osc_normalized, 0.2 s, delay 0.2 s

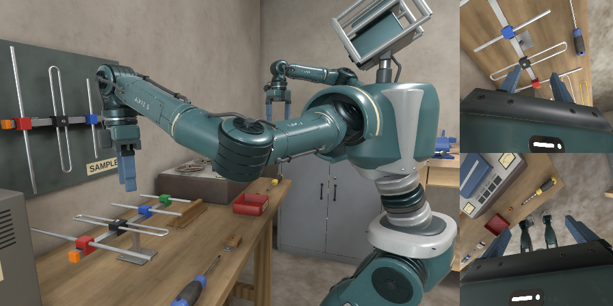R 457 -85 305, 0 0 -100, 0 -100 0, 110. L 301 629 210, -2 0 -100, -98 18 2, 60. Base. Camera -249 823 366, 74 -65 -18, -67 -75 -2

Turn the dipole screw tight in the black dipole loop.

[0.000, 0.000, 0.000, 0.000, 0.000, 0.000, -1.00, 0.000, 0.000, 0.000, 0.000, 0.000, 0.000, -0.08, 0.000, 0.000, 0.000]
